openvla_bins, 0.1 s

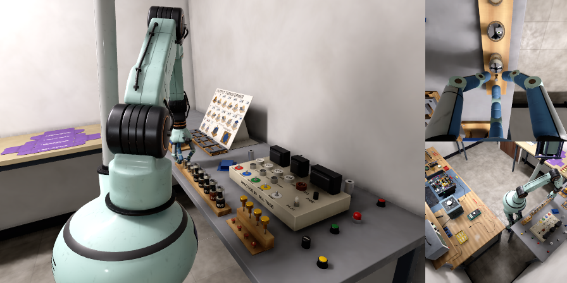R -133 80 1139, 5 94 33, -99 2 10, 24, tips 0 -20 146, 18 10 147, -17 10 147. Base. Camera 493, -5 -94 -33

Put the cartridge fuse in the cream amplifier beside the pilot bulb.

128 129 129 128 128 128 27 128 129 128 127 128 128 129 127 128 128 128 128
